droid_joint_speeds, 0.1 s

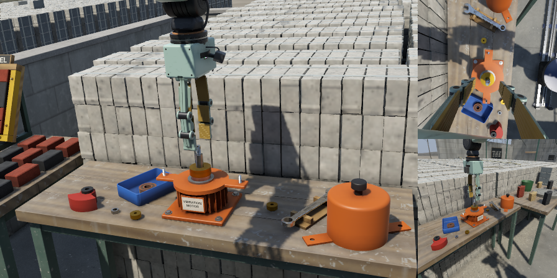R joints 4 53 65 0 62 -88, 1015 -61 1007, 1 0 -100, -100 10 -1, 74. Torso joints 149. Camera -12 -505 1402, 87 35 -34, 35 -93 -7

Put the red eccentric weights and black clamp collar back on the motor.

[-0.07, -0.11, -0.05, -0.01, 0.17, 0.03, 0.56, 0.000]
